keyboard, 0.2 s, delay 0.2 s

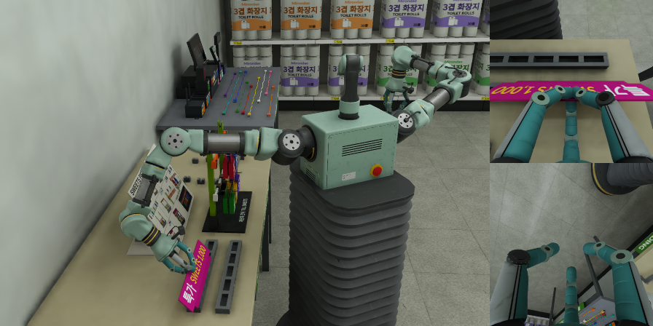R 637 737 2027, -6 100 3, -99 -6 9, 44, tips 0 -30 147, 26 15 147, -26 15 146. L -205 962 1223, 70 71 -7, 27 -35 -90, 0, tips 0 7 146, 4 -1 144, -9 -5 143. Base. Camera 1052, -1 44 90, 100 3 0

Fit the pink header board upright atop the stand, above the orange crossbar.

L> a6 r15 w1 j2 z30
